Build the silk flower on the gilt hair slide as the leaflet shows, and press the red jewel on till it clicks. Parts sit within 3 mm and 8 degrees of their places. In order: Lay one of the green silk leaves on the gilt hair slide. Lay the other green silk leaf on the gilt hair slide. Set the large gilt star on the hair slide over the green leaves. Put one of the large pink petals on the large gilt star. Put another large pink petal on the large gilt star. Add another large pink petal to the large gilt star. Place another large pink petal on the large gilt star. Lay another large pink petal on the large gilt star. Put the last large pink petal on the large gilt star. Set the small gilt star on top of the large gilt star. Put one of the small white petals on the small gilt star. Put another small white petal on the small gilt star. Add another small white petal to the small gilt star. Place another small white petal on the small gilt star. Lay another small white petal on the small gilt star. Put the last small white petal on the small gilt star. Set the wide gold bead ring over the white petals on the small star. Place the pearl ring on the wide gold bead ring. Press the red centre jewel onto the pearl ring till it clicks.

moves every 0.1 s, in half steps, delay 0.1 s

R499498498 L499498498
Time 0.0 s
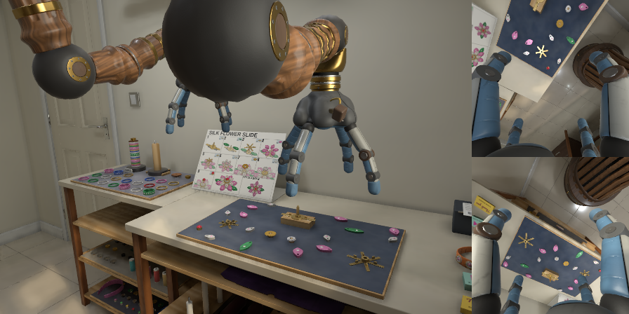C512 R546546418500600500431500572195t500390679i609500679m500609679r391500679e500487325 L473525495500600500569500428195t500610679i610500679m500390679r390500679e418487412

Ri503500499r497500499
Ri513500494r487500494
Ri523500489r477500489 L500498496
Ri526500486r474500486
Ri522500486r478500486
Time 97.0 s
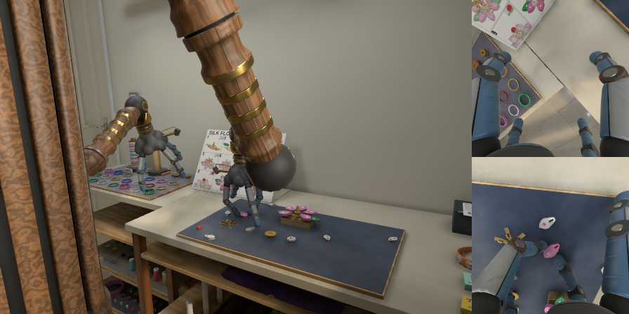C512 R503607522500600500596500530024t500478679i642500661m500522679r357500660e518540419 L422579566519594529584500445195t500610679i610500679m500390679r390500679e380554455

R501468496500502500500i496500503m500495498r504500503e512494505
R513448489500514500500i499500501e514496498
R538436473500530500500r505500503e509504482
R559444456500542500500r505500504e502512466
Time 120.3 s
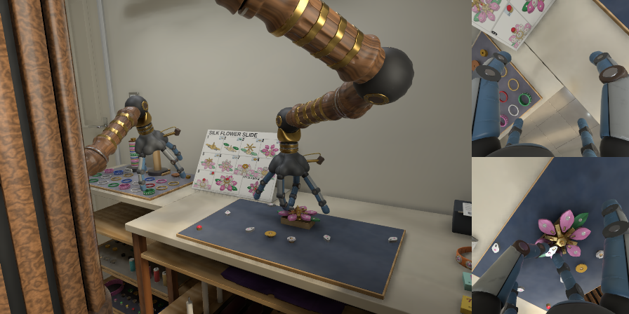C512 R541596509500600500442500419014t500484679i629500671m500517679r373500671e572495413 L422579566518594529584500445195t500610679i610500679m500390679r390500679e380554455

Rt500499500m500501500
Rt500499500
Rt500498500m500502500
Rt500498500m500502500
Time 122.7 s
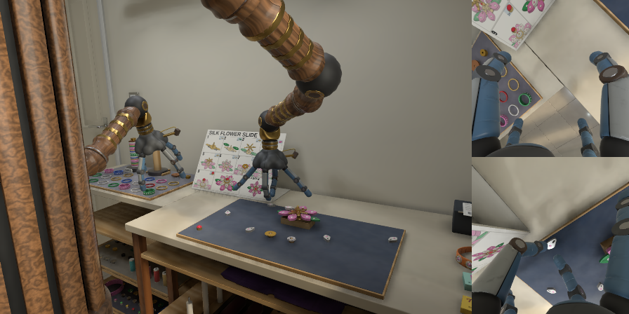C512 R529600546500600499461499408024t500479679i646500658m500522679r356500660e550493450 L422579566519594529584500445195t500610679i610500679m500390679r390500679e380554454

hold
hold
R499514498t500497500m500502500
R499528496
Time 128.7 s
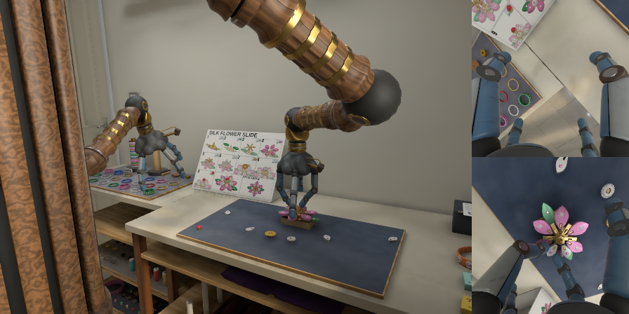C512 R549596512500600500404500527015t500483679i631500668m500519679r369500669e566505412 L422579566518594529584500445195t500610679i610500679m500390679r390500679e380554455

Rt500497500m500503500
Rt500497500i501500499r499500499
Rt500497500i508500495r492500495
R499496498i510500493r489500492
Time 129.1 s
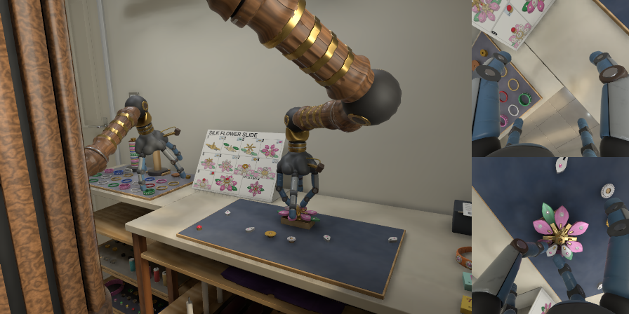C512 R549596512500600500404500527022t500480679i631500668m500521679r369500669e566505412 L422579566518594529584500445195t500610679i610500679m500390679r390500679e380554455

R499486498i511500492r489500492
R499474496i508500494r493500494
R502464487r495500496
R509462474500498500500i503500498r498500498
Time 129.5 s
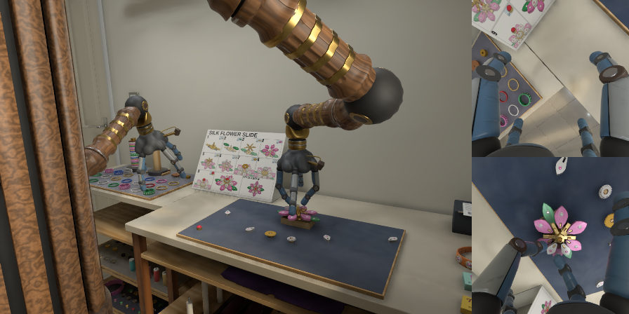C512 R549593512500600500404500527024t500478679i643500660m500522679r356500660e567504411 L422579566518594529584500445195t500610679i610500679m500390679r390500679e380554455

R519472448500496500500r497500497e523486455
R528486424500496500500e524490431
R533494414501496502500i501500499
R533500412499496503500
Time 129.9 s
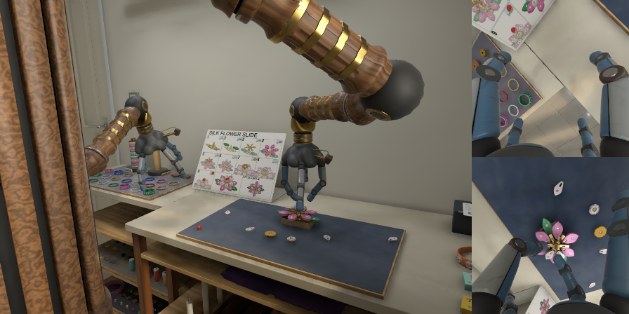C512 R554587499501600501403500524024t500478679i644500659m500522679r357500660e573502394 L422579566519594529584500445195t500610679i610500679m500390679r390500679e380554455

R533508412498494501500r496500496
R530516417
R526534429498496501500i502500498
R520550445498496501500
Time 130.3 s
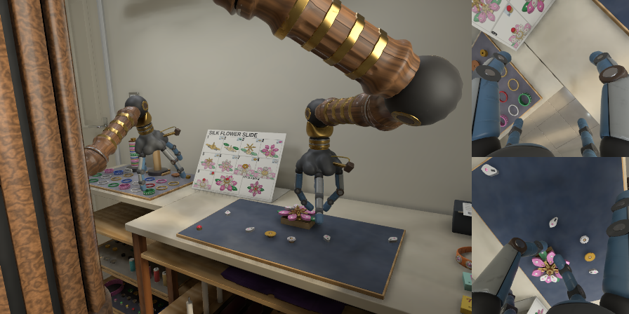C512 R562590480500600501402500521024t500478679i644500659m500522679r357500660e573502376 L422579566519594529584500445195t500610679i610500679m500390679r390500679e380554455

R511548469
R503536489i503500497
R499518496
hold
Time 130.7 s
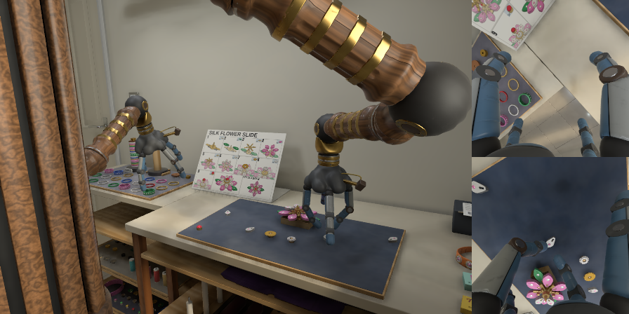C512 R564600474499600500402499519024t500478679i644500660m500522679r357500660e572505373 L422579566518594529584500445195t500610679i610500679m500390679r390500679e380554455

hold
hold
hold
R498514501t500497500m500503500
R500528500e497504511
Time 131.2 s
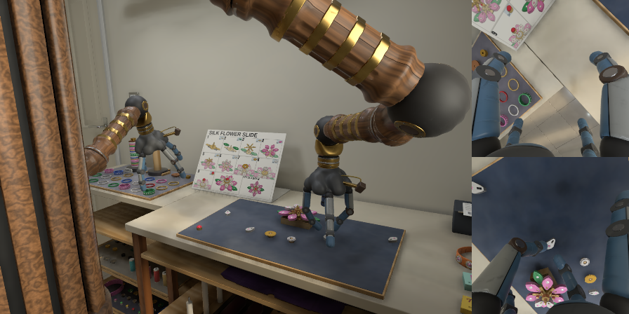C512 R564601474500600500402500519024t500478679i644500660m500522679r357500660e571505374 L422579566518594529584500445195t500610679i610500679m500390679r390500679e380554455

R499528498500498500500e497504511
R497520499
R497514499
R497506499
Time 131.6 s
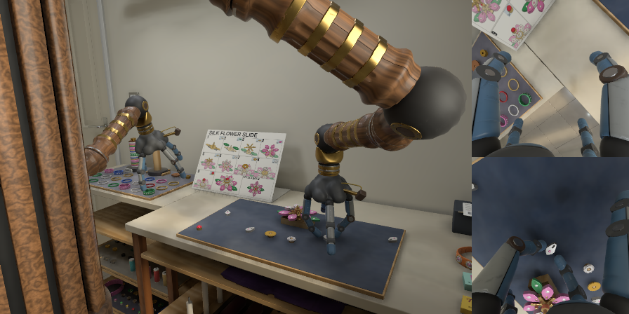C512 R564606474500600500402500518029t500475679i644500660m500524679r357500660e571506375 L422579566518594529584500445195t500610679i610500679m500390679r390500679e380554455

hold
hold
Rt500505500i502500498m500495500r497500497
hold
Rt500505500m500495500
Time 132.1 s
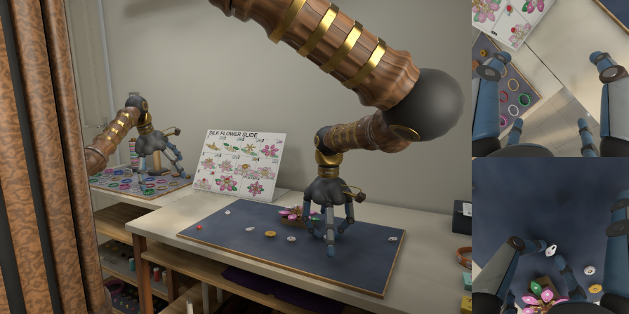C512 R564607474500600500402500519027t500477679i643500660m500523679r357500660e570507375 L422579566518594529584500445195t500610679i610500679m500390679r390500679e380554455

Rt500506500m500494500r497500497
Rt500502499m500497499
Rt500506497i500500499m500493496r500500499
Rt500506497i497500502m500493496r502500502
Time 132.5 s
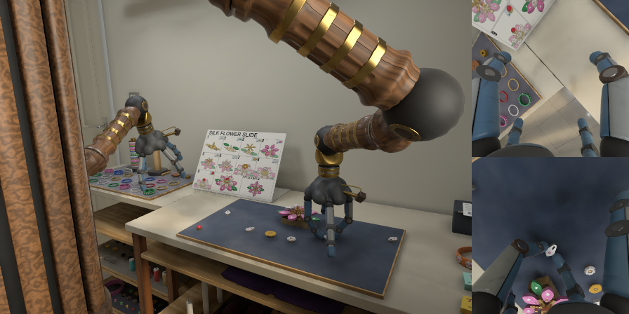C512 R564607474500600500402500519017t500481679i643500661m500518679r358500661e570507375 L422579566518594529584500445195t500610679i610500679m500390679r390500679e380554455

Ri496500503r504500503
R497490499500502500500i497500502m500495498r503500502
R497474499500504500500
R496452508500514500500i501500499r500500499
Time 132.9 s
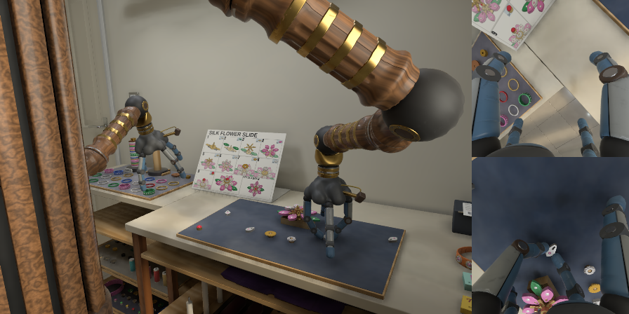C512 R564606474500600500402500520014t500483679i633500668m500517678r366500668e571506374 L422579566518594529584500445195t500610679i610500679m500390679r390500679e380554455

R492434521500532500500m500493497
R487436540500548500500
R481452560500562500500
R476470575500570500500
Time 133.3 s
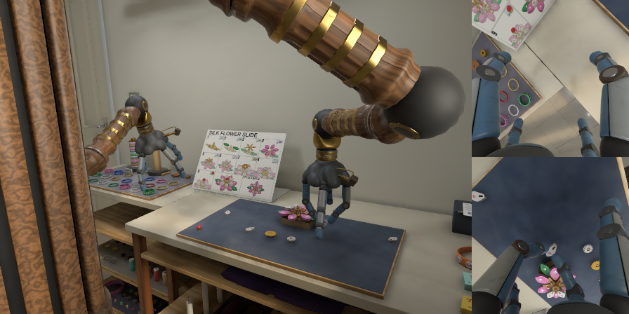C512 R563593481500600500412500547014t500483679i631500670m500517678r370500670e570508380 L422579566518594529584500446195t500610679i610500679m500390679r390500679e380554455

R475488581498572501500e474528584
R475496581499570498500e473524586
R476500577501566497500e469524579
R478504564502556499500e470520564
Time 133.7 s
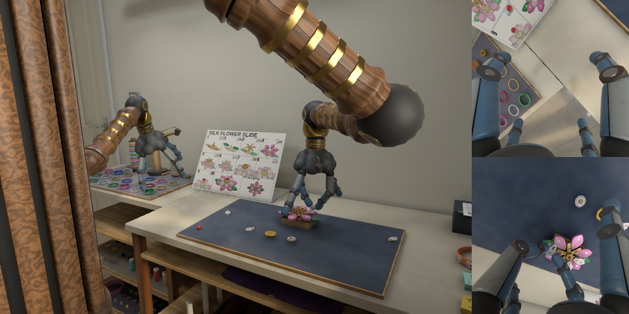C512 R558591499499600499450500586014t500483679i630500670m500517678r370500671e563514397 L422579566518594529584500446195t500610679i610500679m500390679r390500679e380554455

R486506542502538499500
R492506521501522497500
R496502508
hold
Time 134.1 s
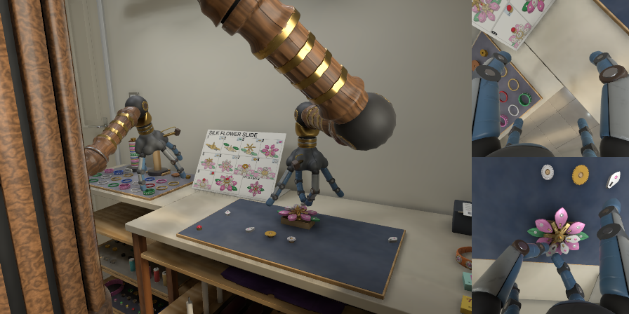C512 R555592507500600499474501596014t500483679i630500670m500517678r370500671e560516403 L422579566518594529584500445195t500610679i610500679m500390679r390500679e380554455

hold
hold
hold
hold
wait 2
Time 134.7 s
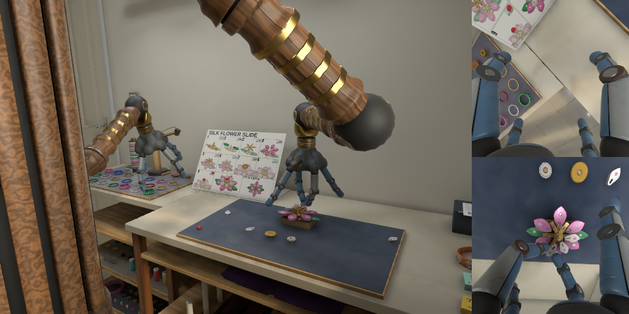C512 R555592508500600500474500596014t500483679i630500670m500517678r370500671e560516403 L422579566518594529584500445195t500610679i610500679m500390679r390500679e380554455

R497504499500498500500
R497510499
R498508501
R498506501
R497504499
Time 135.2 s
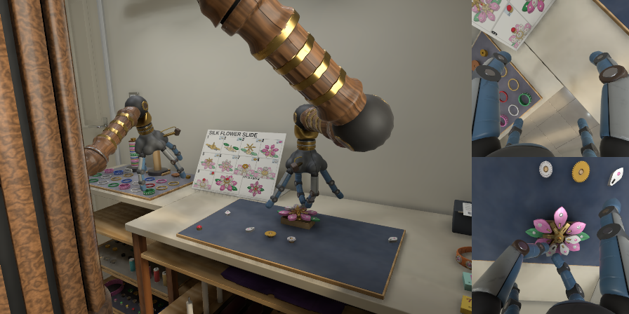C512 R555594508500600500473500596014t500483679i630500670m500517678r370500671e560516404 L422579566518594529584500445195t500610679i610500679m500390679r390500679e380554455

R497504499
R499504498
R499504498
R499502498
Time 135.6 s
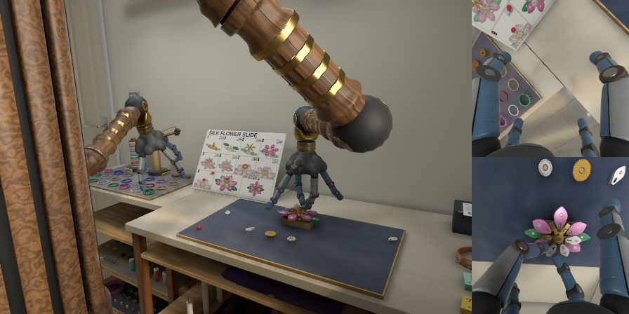C512 R555595508500600500473500596014t500483679i630500670m500517678r370500671e559517404 L422579566518594529584500445195t500610679i610500679m500390679r390500679e380554455

R497502499
hold
hold
R499498498
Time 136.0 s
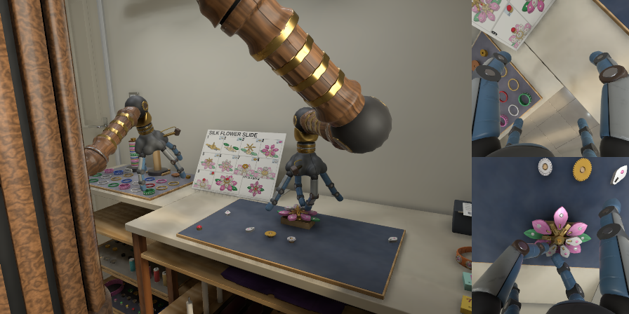C512 R555596508500600500473500596014t500483679i630500670m500517678r370500671e559517404 L422579566518594529584500445195t500610679i610500679m500390679r390500679e380554455

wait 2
Rt500503499i504500497m499495498r496500497
Rt500501499i501500499m500498499r498500499
Rt500499500i501500500m500501500r499500500
Rt500499500
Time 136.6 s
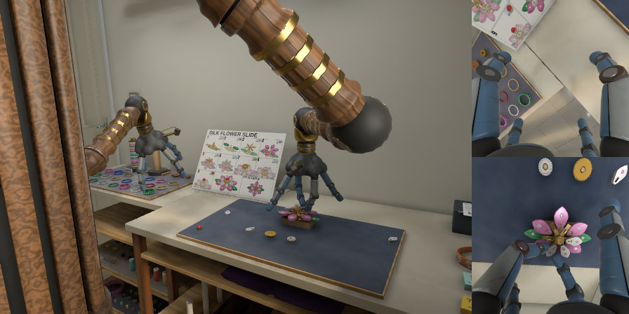C512 R555596508500600500473500596014t500483679i630500670m500517679r371500671e559517404 L422579566518594529584500445195t500610679i610500679m500390679r390500679e380554455

Rt500498500m500502500
Rt500498500i501500500m500503500
Rt500497500i498500502
Ri505500497m500503500r494500496
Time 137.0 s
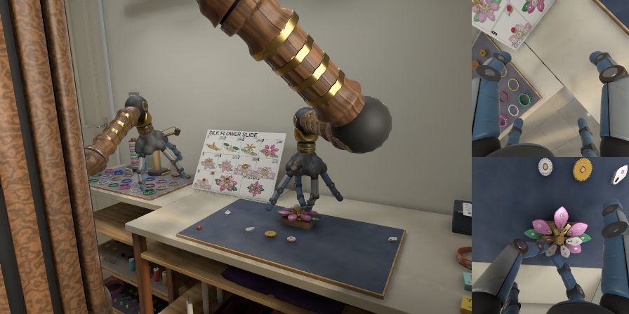C512 R555596508500600500473500596020t500480679i631500670m500519679r371500671e559517404 L422579566518594529584500445195t500610679i610500679m500390679r390500679e380554455

Ri510500493r489500492
Ri513500490
R499496498r494500495
R499486498i505500495r495500495
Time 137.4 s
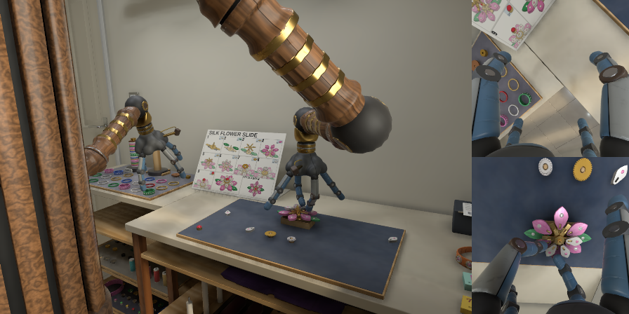C512 R555596508500600500473500596023t500478679i638500664m500521679r363500665e559517404 L422579566518594529584500445195t500610679i610500679m500390679r390500679e380554455

R501474497i505500496r495500496
R512468490i505500496r491500492
R525468479i505500496r490500491
R549480463501498502500i504500496r495500496
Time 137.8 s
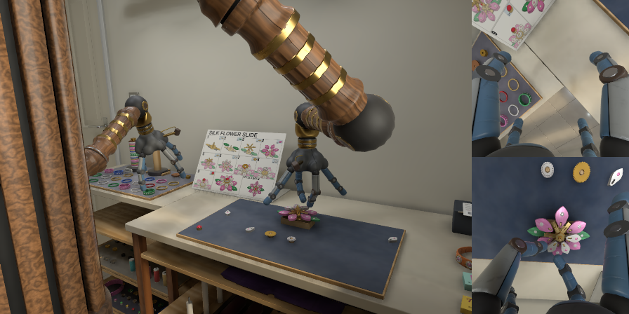C512 R557591506500600500473500596024t500478679i643500660m500522679r359500662e561515401 L422579566519594529584500445195t500610679i610500679m500390679r390500679e380554455

R570490448r495500496e522486457
R580496443i502500498r495500496e523482453
R580498443i504500496r498500498e520486456
R578498442e516488457
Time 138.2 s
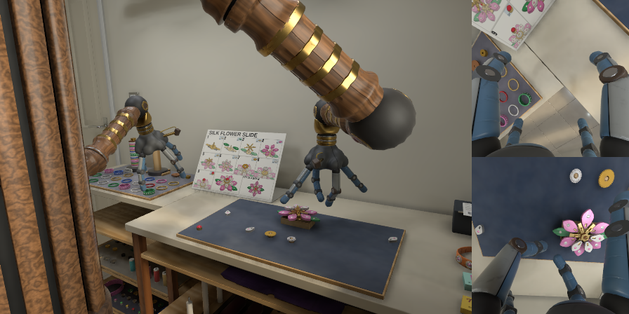C512 R573589495499600500472499596024t500478679i643500661m500522679r355500658e566513390 L422579566519594529584500445195t500610679i610500679m500390679r390500679e380554455

R578496442499498498500e514486460
R579498444i503500497e514484464
R579500444e513486469
R577502444e510486472
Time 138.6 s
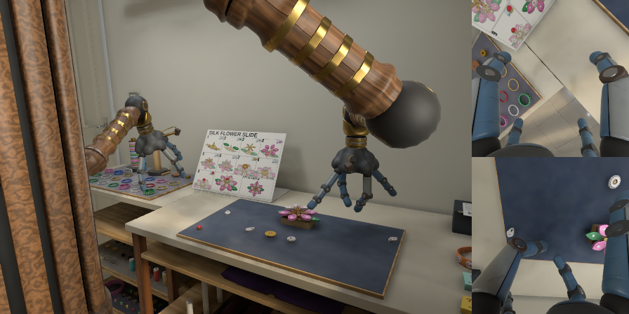C512 R591589483500600500471500596024t500478679i643500660m500522679r354500658e568510380 L422579566519594529584500445195t500610679i610500679m500390679r390500679e380555455

R577508444i503500497e509486474
R568526449
R554542458500498500500
R532542475i503500497
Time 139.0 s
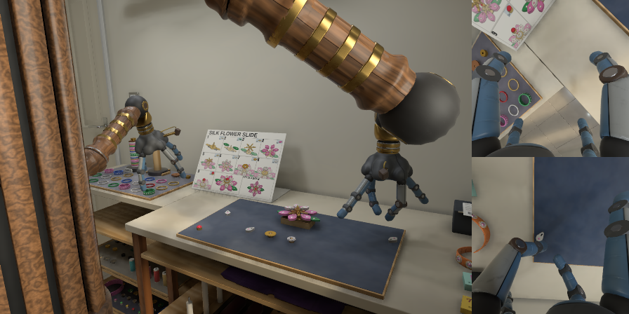C512 R608594471499600500471500596024t500478679i642500661m500522679r354500658e569509375 L422579566518594529584500445195t500610679i610500679m500390679r390500679e380554455

R512536490499500498500
R499520498
Ri503500497
R497496499i503500497
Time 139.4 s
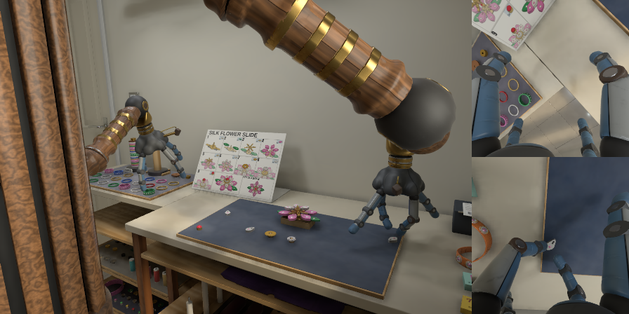C512 R611601469499600500470500595024t500478679i640500662m500522679r354500658e568510376 L422579566518594529584500445195t500610679i610500679m500390679r390500679e380554455

Ri503500497
Ri503500497
Ri503500497
hold
Ri505500496
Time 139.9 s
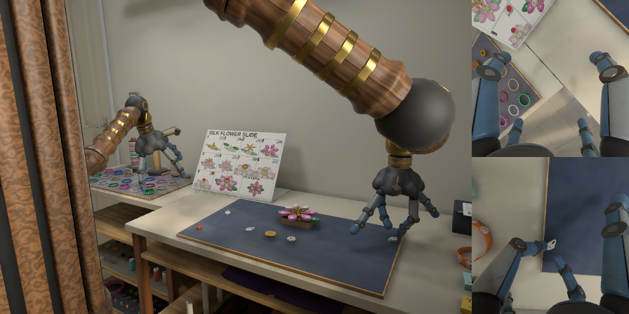C512 R611600469500600500470500595024t500478679i637500665m500522679r354500658e568510376 L422579566518594529584500445195t500610679i610500679m500390679r390500679e380554455

Ri506500495
R496496501
Ri505500496
Ri505500496
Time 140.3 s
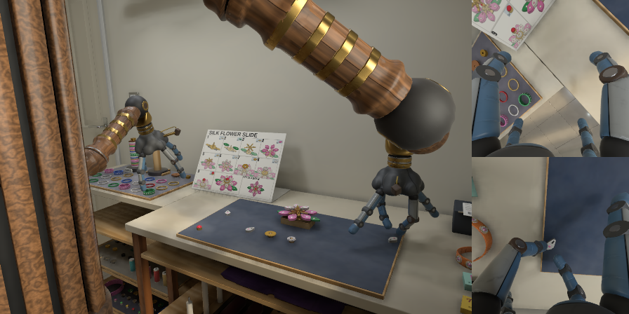C512 R611600469500600500470500595024t500478679i640500663m500522679r354500658e568510376 L422579566518594529584500445195t500610679i610500679m500390679r390500679e380554455

hold
Ri503500497
R497506499t500497500i503500497m500503500
R497520499500498500500
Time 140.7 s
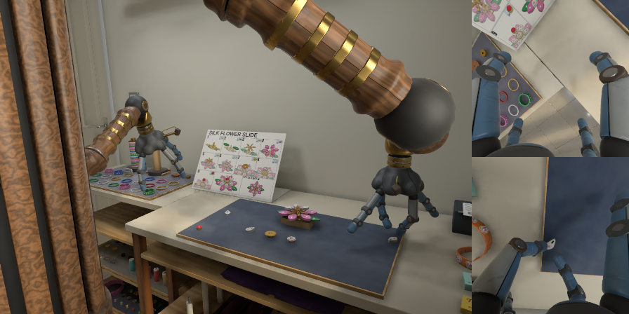C512 R611601469500600500470500595024t500478679i643500660m500522679r354500658e568510376 L422579566518594529584500445195t500610679i610500679m500390679r390500679e380554455

R498526501t500498500i504500496
R496524501
R496516499
R497508499
